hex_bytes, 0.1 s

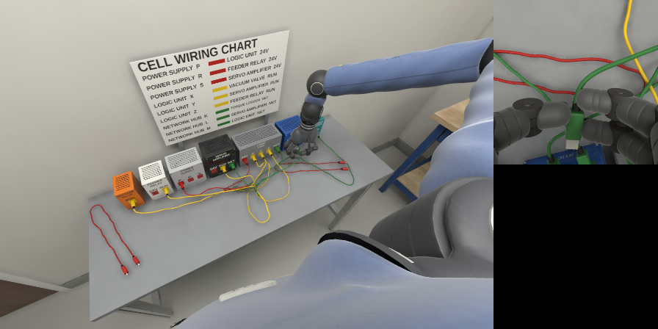R 241 747 643, 0 100 0, -99 0 -10, 6, tips 0 -16 158, 15 10 160, -15 15 160. Base. Head -26 52. Camera 829, 0 79 62, 100 0 0

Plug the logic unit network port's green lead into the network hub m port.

7C17C28167E0802796FFF800800800800800800800800800800800800800800
